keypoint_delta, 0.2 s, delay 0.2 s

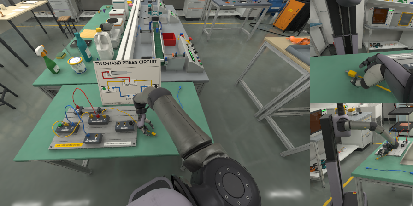R -26 642 292, 62 70 -36, -50 0 -87, 22, tips 13 16 104, 13 63 105, 5 36 62, -8 34 55. Base. Camera 668, 0 79 62, 100 0 0

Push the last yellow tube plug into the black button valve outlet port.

R511515494497500495503500507t500505500i500495500m500500499r500500500 B500500500
